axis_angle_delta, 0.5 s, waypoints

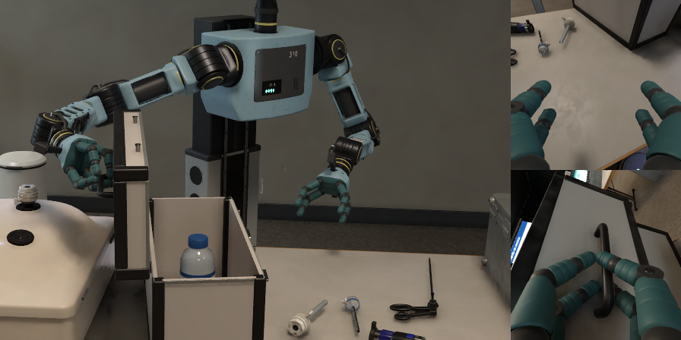R 376 -762 334, 98 -6 -19, -20 -28 -94, 0, tips 19 -7 129, 19 8 129, -19 12 131, -19 -3 127. L 389 -121 128, 32 -80 -51, -93 -37 0, 97, tips 19 57 131, 19 -57 131, -19 -57 131, -19 57 131. Camera 1715 -1664 824, -68 67 -28, 69 72 4

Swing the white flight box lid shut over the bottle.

right position: 4.9 7.0 2.5; rotation: -0.82 0.57 0.01 24.9; gripper: 0.0; thumb: 0.0 1.9 -1.3; index: 0.0 -2.8 -2.1; middle: 0.0 -3.4 -2.3; ring: 0.0 2.5 -1.9
left position: 0.1 0.3 0.0; rotation: -0.82 0.52 0.25 0.1; gripper: 9.7; thumb: 0.0 0.0 0.0; index: 0.0 -0.1 0.0; middle: 0.0 0.0 0.0; ring: 0.0 0.1 0.0
